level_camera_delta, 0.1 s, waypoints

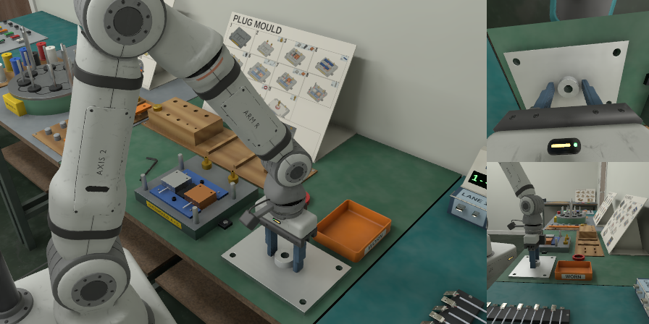R 52 706 709, 0 100 0, -72 0 69, 53. Camera 729, -2 56 83, 100 4 0

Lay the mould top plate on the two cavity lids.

R500499500500500500449
